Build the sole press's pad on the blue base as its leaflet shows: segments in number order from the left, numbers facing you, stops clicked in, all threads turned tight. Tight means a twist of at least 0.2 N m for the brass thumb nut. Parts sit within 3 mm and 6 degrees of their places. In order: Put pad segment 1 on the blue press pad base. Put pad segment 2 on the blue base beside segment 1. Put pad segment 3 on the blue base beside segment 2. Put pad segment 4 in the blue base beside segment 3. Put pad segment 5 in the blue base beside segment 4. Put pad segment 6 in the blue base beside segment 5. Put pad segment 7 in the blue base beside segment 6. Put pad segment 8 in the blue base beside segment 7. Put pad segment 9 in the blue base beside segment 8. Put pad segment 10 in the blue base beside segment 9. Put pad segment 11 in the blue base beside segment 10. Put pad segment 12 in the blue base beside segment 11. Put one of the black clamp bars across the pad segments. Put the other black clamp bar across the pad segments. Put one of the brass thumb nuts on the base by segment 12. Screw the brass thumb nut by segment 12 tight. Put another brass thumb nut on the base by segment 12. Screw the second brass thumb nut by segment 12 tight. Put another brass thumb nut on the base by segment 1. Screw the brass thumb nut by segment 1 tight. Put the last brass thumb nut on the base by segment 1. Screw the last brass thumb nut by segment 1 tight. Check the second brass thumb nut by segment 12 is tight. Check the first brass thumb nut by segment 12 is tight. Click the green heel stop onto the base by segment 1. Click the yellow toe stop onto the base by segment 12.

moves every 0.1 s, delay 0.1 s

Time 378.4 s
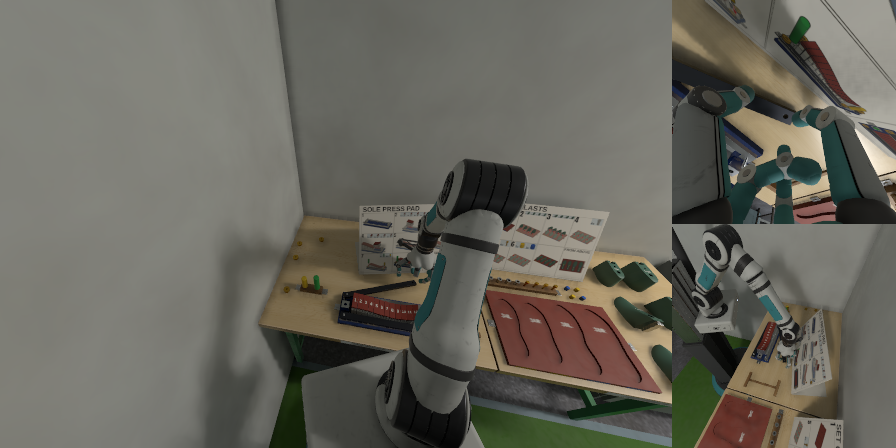C543 R584693380501599487597496477086t500435646i527491647m538552646r487518647l520507593e561553327

R501522498
R500517498500501500500
R501509494500502500500
R502502489500503500500
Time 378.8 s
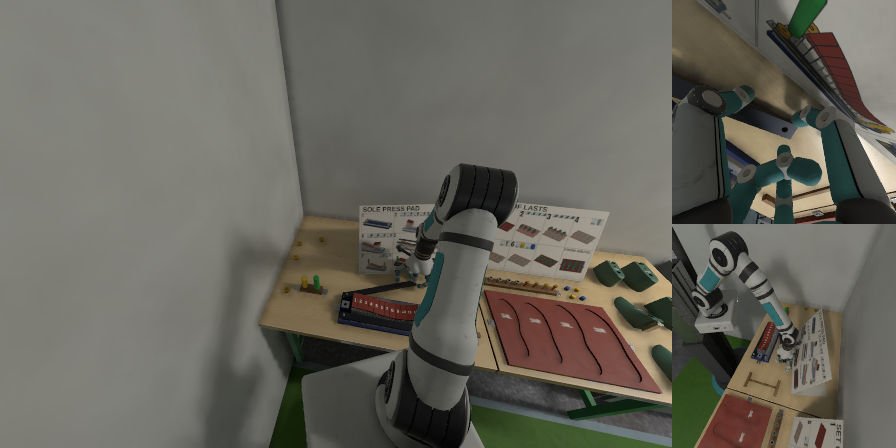C543 R584702379501599487597496476086t500435646i527491647m538552646r487518647l520507593e563558331

R503499486501504500500
R503499483501505500500i499501499
R503499481500507500500i497501498
R502499480500508500500i496502498
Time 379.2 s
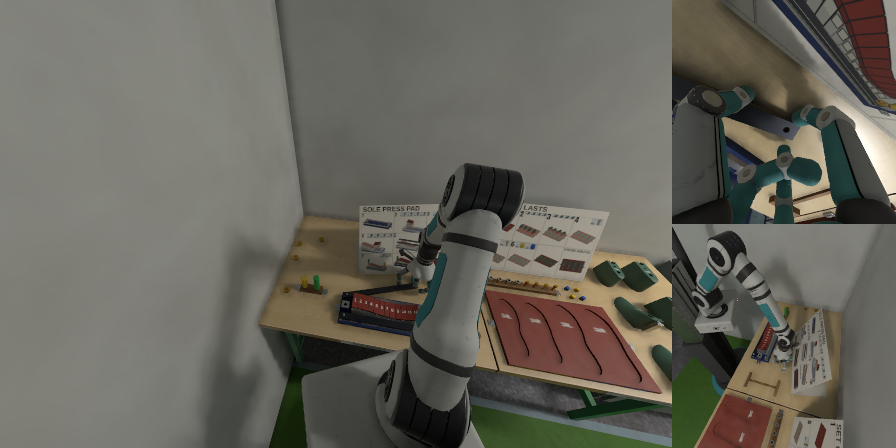C543 R585703374500599487595496470086t500435646i528490647m538552646r487518647l520507593e564556329

R501500481500507500500i495503498
R501500483500506500500i495503498
R501499488500505500500i495503498
R500499492i496502499
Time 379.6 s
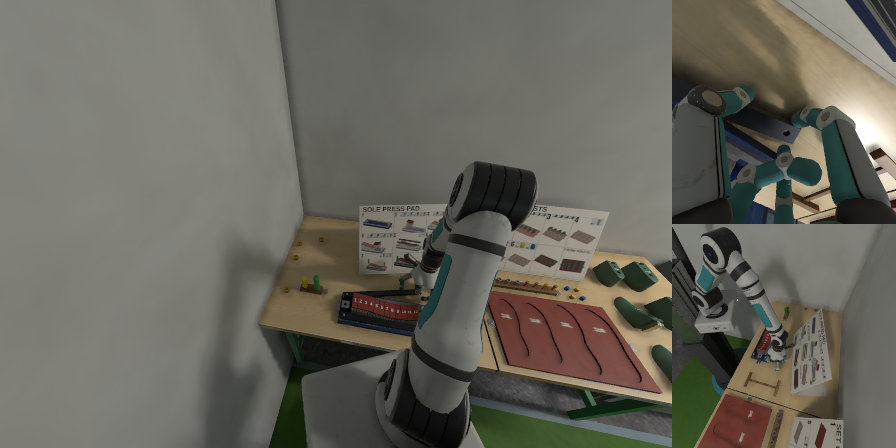C543 R586703367499599488592496460086t500435646i527492646m538552646r487518647l520507593e566554326

R500499498501501500500i497501500
R500499501502501500500i499500501
R500499501502500500500i501499502
Ri504498502
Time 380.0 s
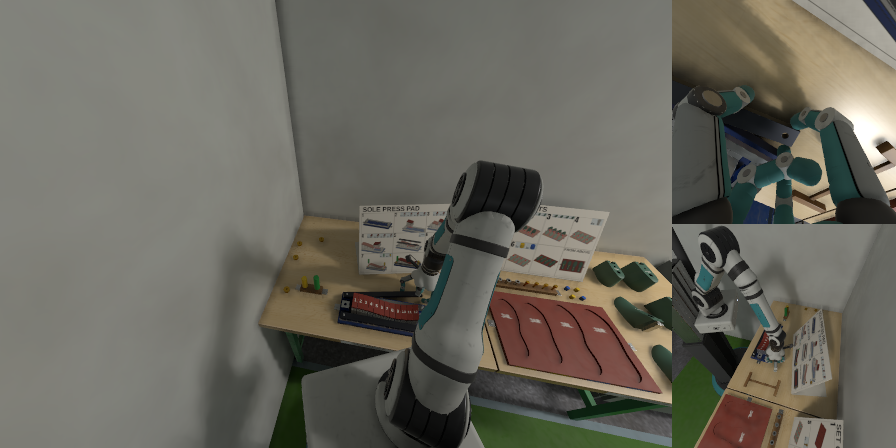C543 R586703365498599489590497457086t500435646i525492646m538552646r487518647l520507593e566553325

Ri503499501
Ri501499500
Ri500500499
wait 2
Ri493502501r504494500
hold
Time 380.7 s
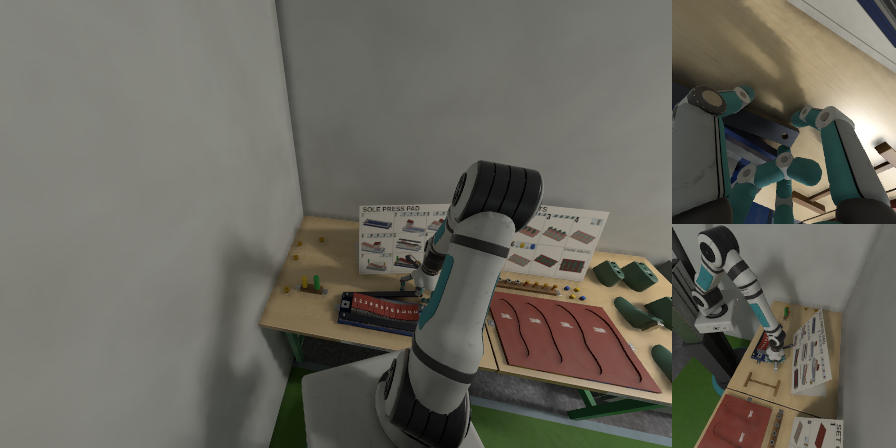C543 R586703366498599490591497458086t500434646i527491647m538552646r487518647l520507593e566553325

Rr504494500
Ri493503500r504494499
Ri493503500r505494499
hold
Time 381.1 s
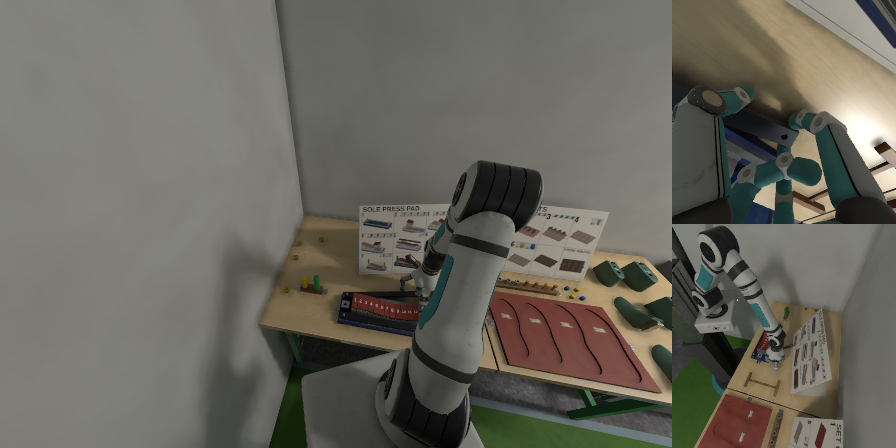C543 R586703366499599490591497458081t500434646i522493649m538552646r491512647l520507593e566553325

Ri494503500r505495499
Ri494504500r506494498
Ri493504499
Ri492505498
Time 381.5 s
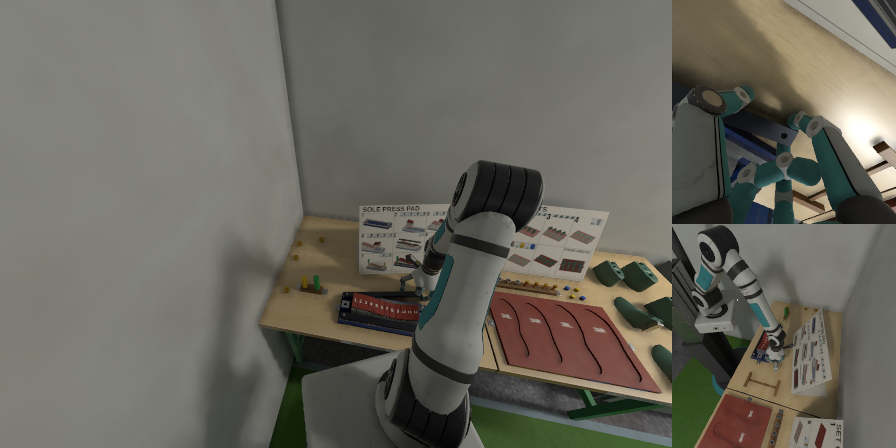C543 R586703366499599490591497458081t500434646i521493651m538552646r491511649l520507593e566553325

Ri492505497r507494496
hold
R500501498501500500500
R500499497504500500500
R500496497508500500500
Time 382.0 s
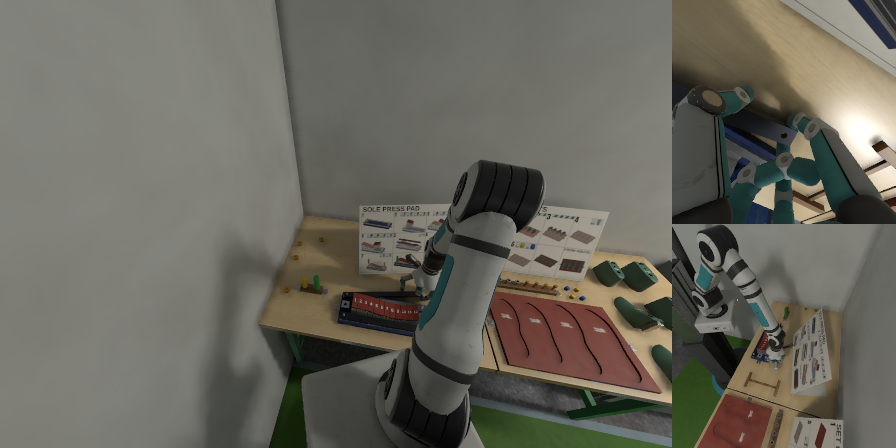C543 R586702366499600492591498458080t500434646i520493652m538552646r491511650l520507593e566552324

R500492497511500500500
R500486496511501500500i491505497
R500480490506504500500
R499476482502507500500
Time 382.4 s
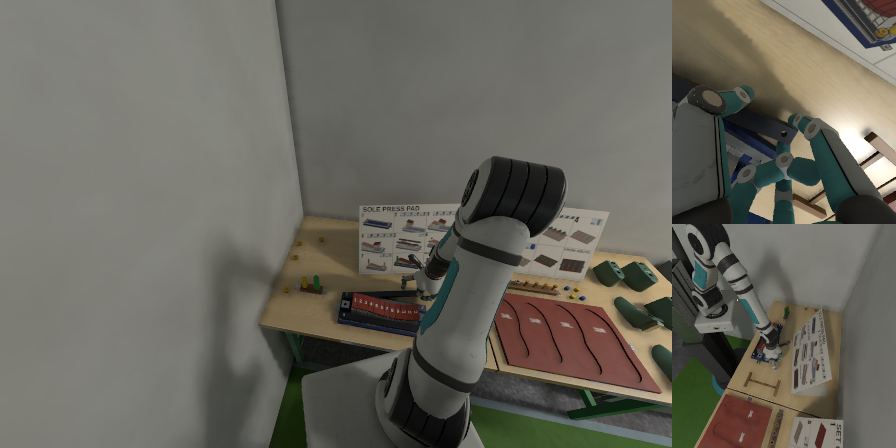C543 R586698365499600506590504456080t500434646i521493653m538552646r491511650l520507593e565548318

R498482474500510500500i491505497
R497491469500512500500
R497496473500511500500
R497498481500508500500
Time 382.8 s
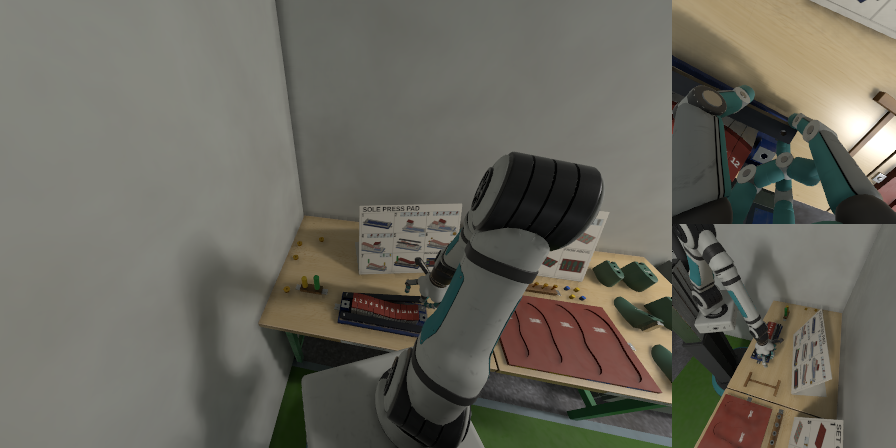C543 R585692354500600507582504443080t500434646i521493653m538552646r491511650l520507593e561541307

R498499490
hold
hold
hold
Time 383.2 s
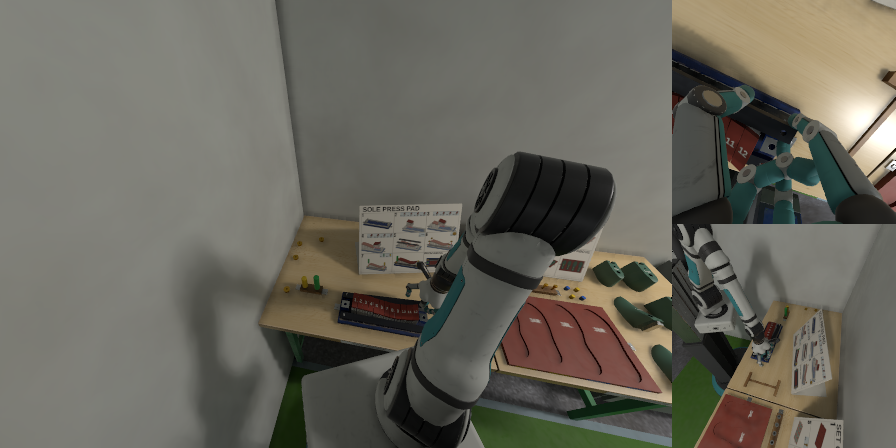C543 R584692350500600507579504439080t500434646i521493653m538552646r491511650l520507593e561540305

hold
R500500499
R501501498
R501502499
R500503499
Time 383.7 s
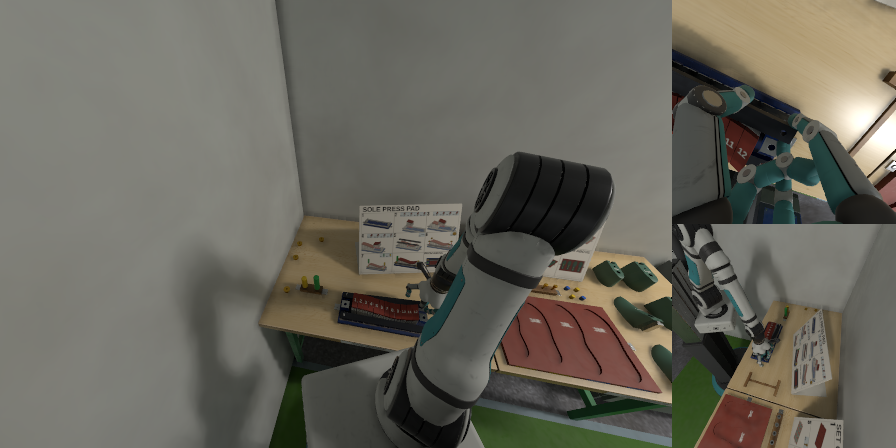C543 R585693350500600507579504439080t500434646i521493653m538552646r491511650l520507593e561540305

R500503499
R500503499
hold
hold
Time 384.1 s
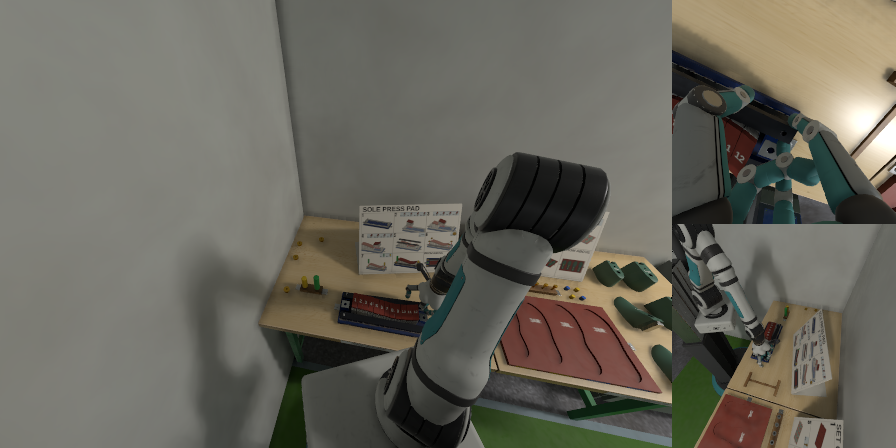C543 R585695350500600507579504439080t500434646i521493653m538552646r491511650l520507593e562541307

hold
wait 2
R500502500
R500504499
R500504499
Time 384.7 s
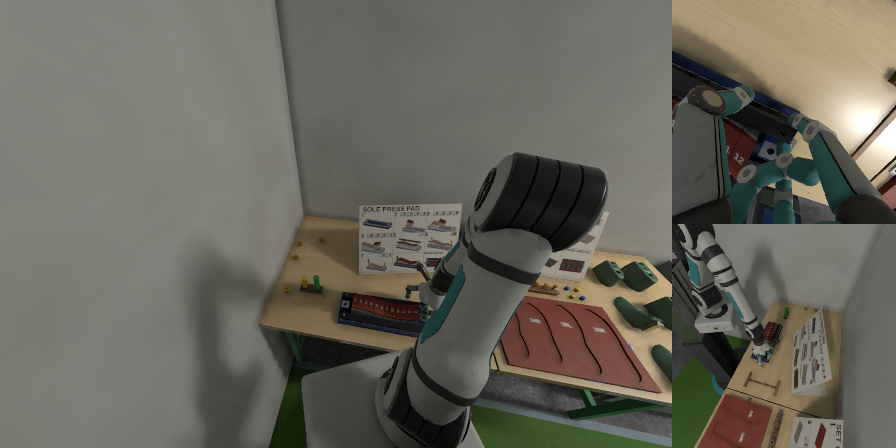C543 R585695350500600507579504439080t500434646i521494653m538552646r491511650l520507593e562541307

R500502499
R500501499
Ri491505497
hold
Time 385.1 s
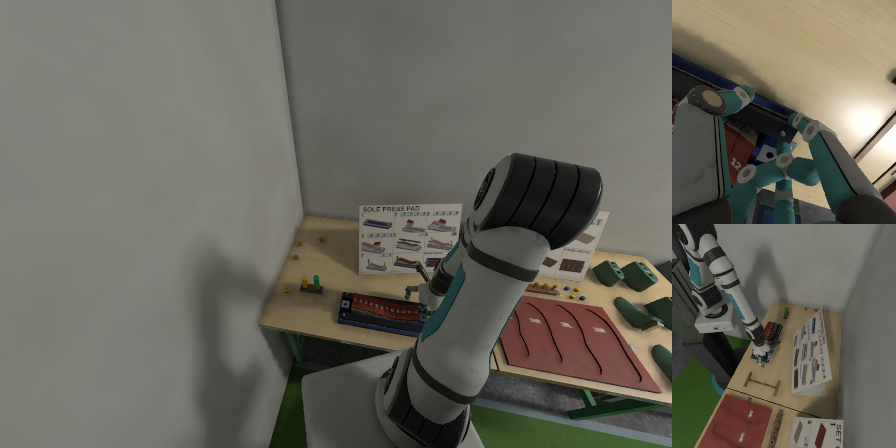C543 R585697350500600507579504439080t500434646i522493654m538552646r492510649l520507593e563542309

Rr505496497
Ri506498500r496506500
Ri507497500
hold
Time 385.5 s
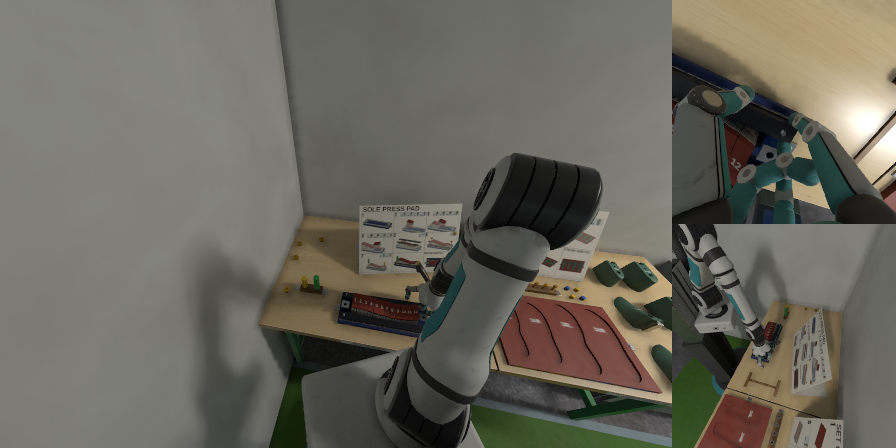C543 R585697350500600507579504439080t500434646i522493654m538552646r492510649l520507593e563542309

R500501499i507498500r496506500
Ri507498500
Ri507498499r495505500
Ri507498499r495505500
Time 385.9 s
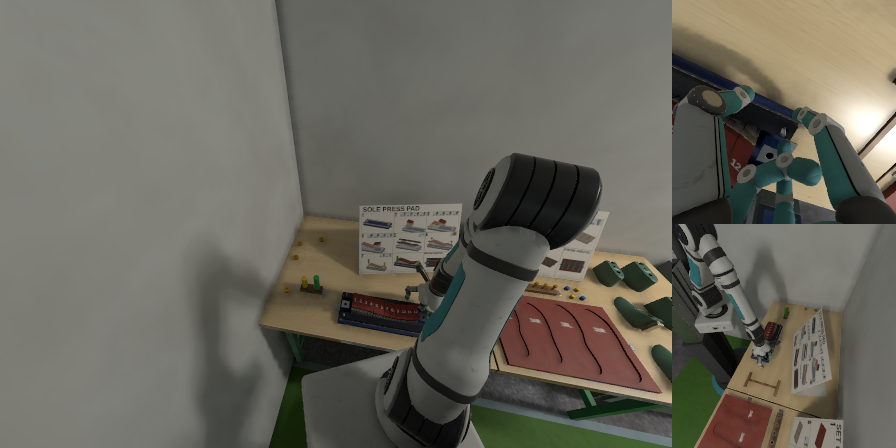C543 R585697350500600507579504439080t500434646i530490654m538552646r492512645l520507593e563542309

Ri507498499r493506501
Ri503499499r491508503
Ri500500498r490508505
Ri498501498r492505504
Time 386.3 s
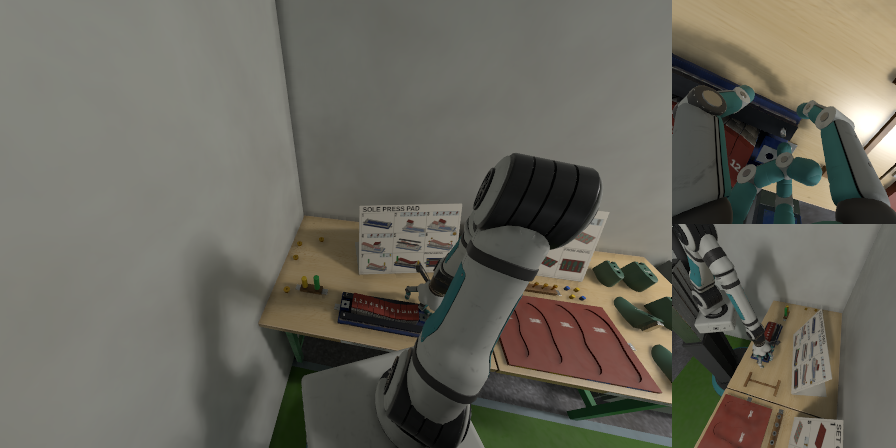C543 R585697350500600507579504439082t500434646i537488653m538552646r491513643l520507593e563542309

R499500498i497501498r495503503
Ri496501497r497500503
R499498498i496501497r499498502
R499489498i496501497r499497501
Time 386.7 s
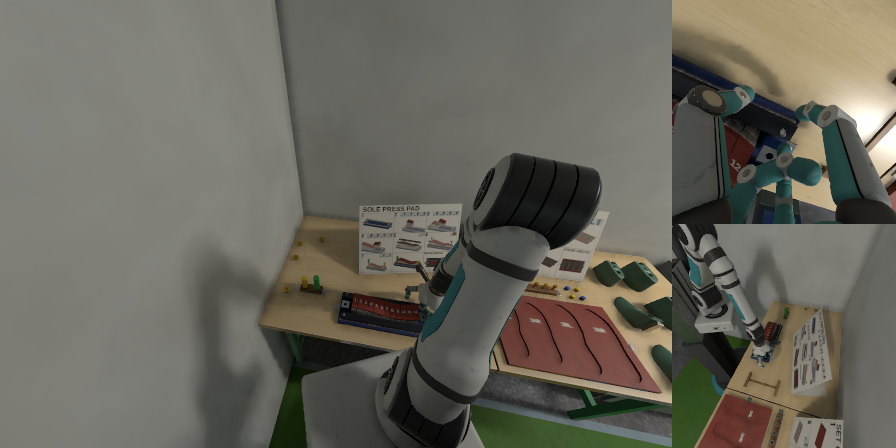C543 R585697350500600507579504439082t500434646i534489650m538552646r490513644l520507593e563542309

R499479500i497501498r499498502
R497475505500501500500r499502502
R494477510r500503501
R490487515
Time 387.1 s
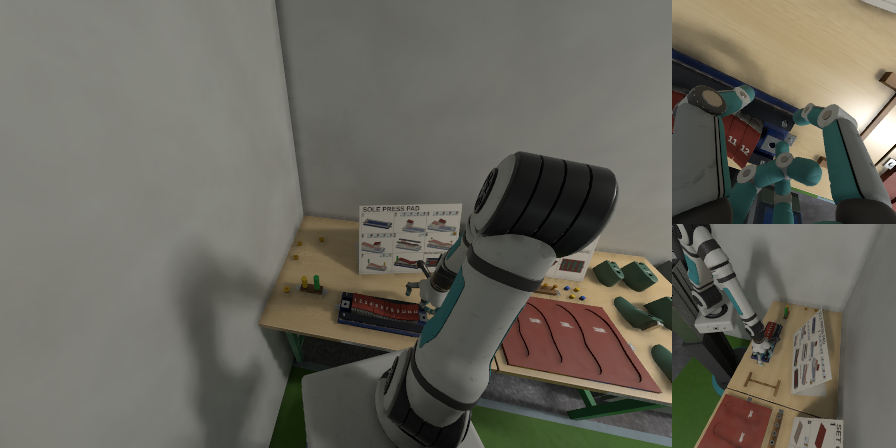C543 R584690351500600507579504439082t500434646i530490647m538552646r489512647l520507593e559539303

R487497519
R490506515r500501500
R495511509
R498508503
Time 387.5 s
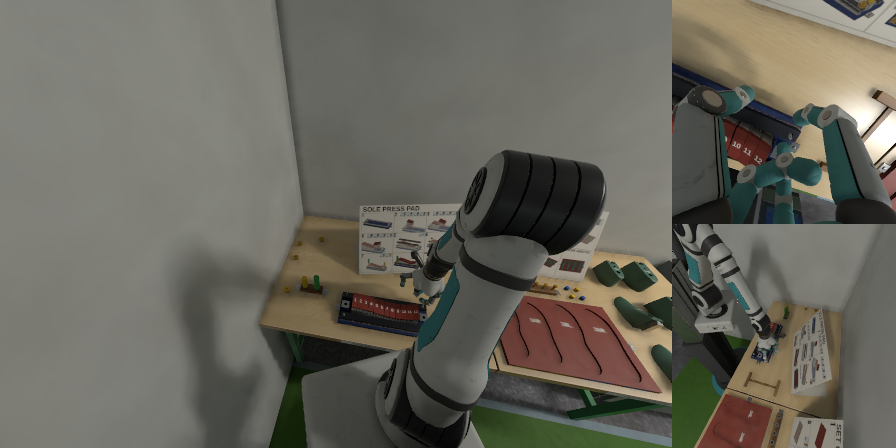C543 R579688358500600506579504439083t500434646i529490647m538552646r489514647l520507593e557539304

hold
R500499499
hold
Rt500514500i502500500m493491500r496506499l499499508
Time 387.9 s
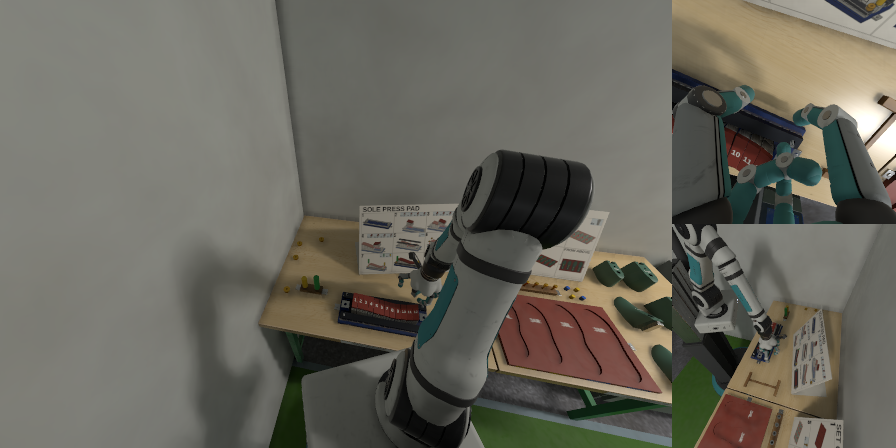C543 R579690359500600507579504439083t500434646i529490647m538552646r489514647l520507593e557540307

Rt500517500m493491501l495498513
Rt500514500m494491502l495498513
Rm495492502r496506500l494498513
Rm494492501r495507500l493498512
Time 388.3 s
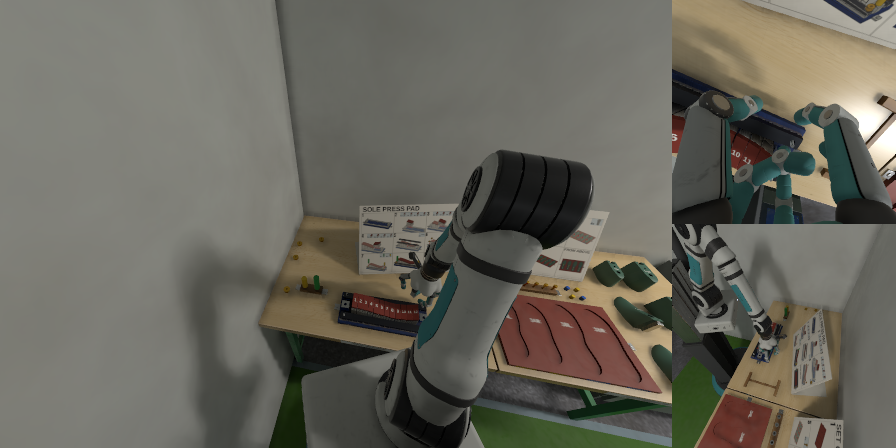C543 R579690359500600507579504439070t500449647i531490647m532545647r486519646l517505604e557540307

Rm493491500r495507500l492498512
Rm493490500r494508501l492497512
Rm493490499r494509501l491497511
Rm493491499r493509501l490497511
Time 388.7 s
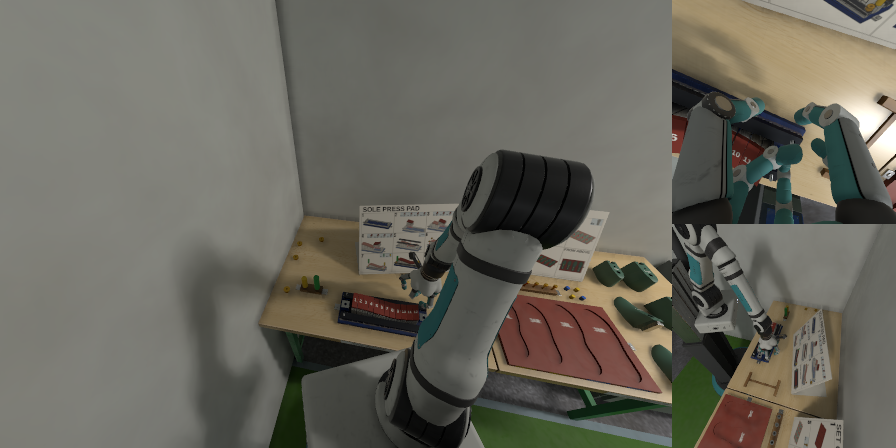C543 R579690359500600507579504439068t500451647i531490647m525535648r481527646l509503618e557540307

Rm494491498r493509500l490497511
Rr494508500l489496510
Rm497496499l488496509
Rl488496509
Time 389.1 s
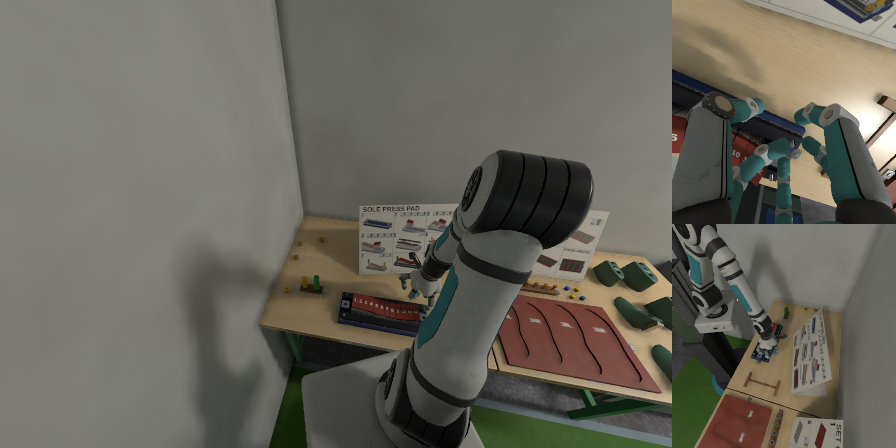C543 R579690359500600507579504439068t500451647i531490647m518525647r473537646l498499631e557540307

Rr506492500l506502500
Rr504495502l487496508
Rr505494501l486495507
Rr509488495l487496507
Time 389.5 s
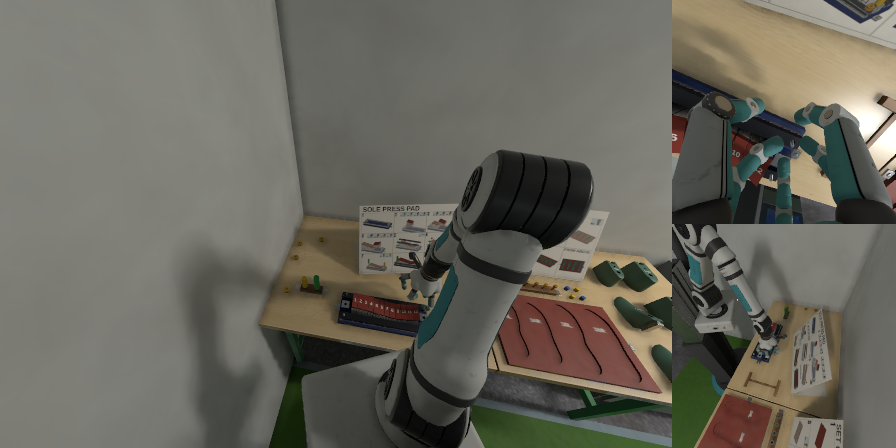C543 R579690359500600507579504439065t500451647i531490647m517523646r475535647l492497637e557540307

Rr509487495l487496505
Rr509488495l490497503
Rr509488494
Rr508489493
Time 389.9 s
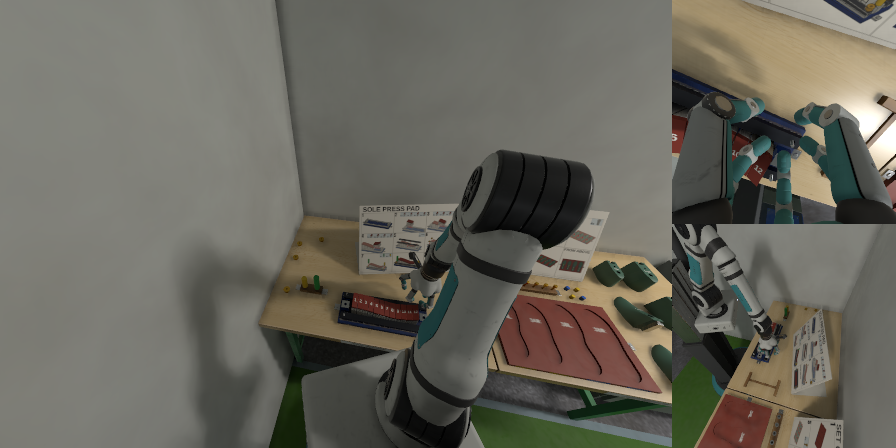C543 R579690359500600507579504439055t500451647i531490647m517523646r483523643l474492646e557540307

Rr508489492
Rr508489492
Rr507490491
Rr507490490
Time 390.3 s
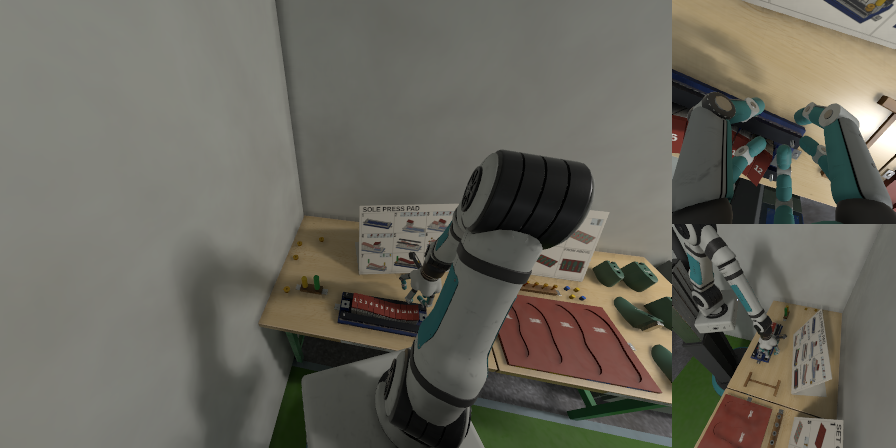C543 R579690359500600507579504439044t500451647i531490647m517523646r493510635l470490646e557540307

Rr507491490
Rr506492489
Rr506492489
Rr505493488
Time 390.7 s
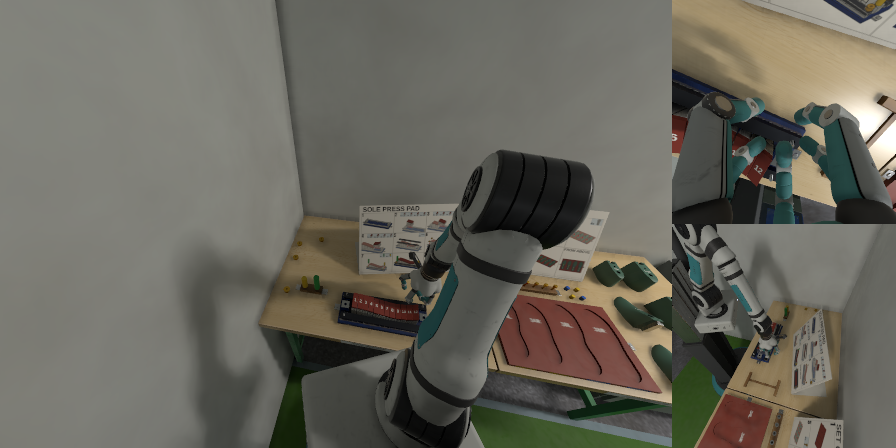C543 R579690359500600507579504439037t500451647i531490647m517523646r501499623l470490646e557540307

Rr505493488
Rr504494488
Rr504495488
Rr503495489
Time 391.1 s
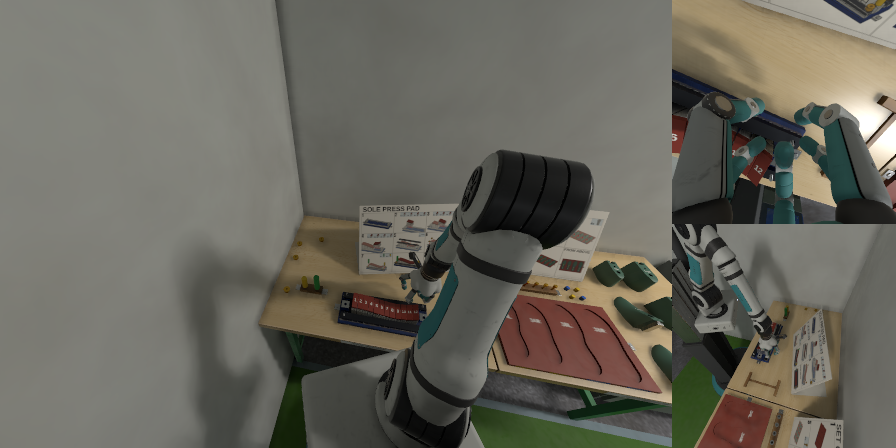C543 R579690359500600507579504439044t500451647i531490647m517523646r507491609l470490646e557540307

Rr503495490
Rr503496491
Rr503497493
Rr502498496
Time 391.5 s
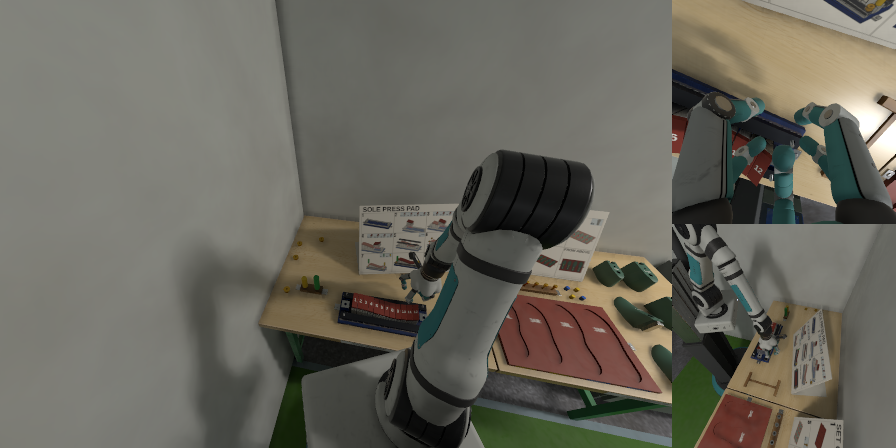C543 R579690359500600507579504439048t500451647i531490647m517523646r510485597l470490646e557540307

Rt500510500m496494501
Rm495493500
Rm491488493
Rm491488493
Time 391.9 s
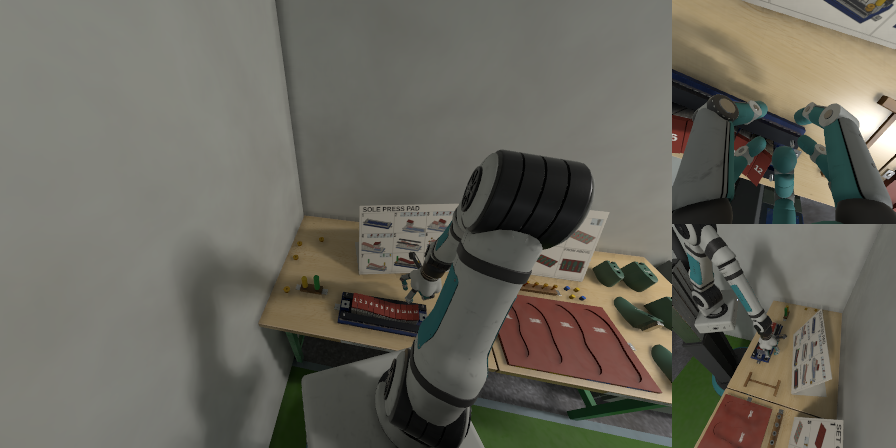C543 R579690359500600507579504439042t500458647i531490647m514520647r512483593l470490646e557540307

Rt500501500m491488492
Rm492489491
Rm492489491
Rm493490490
